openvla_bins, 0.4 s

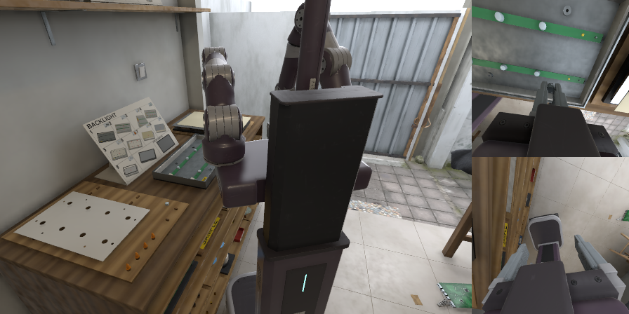R 200 -76 1105, 1 87 50, 98 -11 16, 94. L -101 -104 1274, 0 88 48, 32 -46 83, 15. Base. Camera 637, -1 -87 -50

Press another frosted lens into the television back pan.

128 128 128 128 128 128 255 141 131 166 128 128 128 0 128 128 128
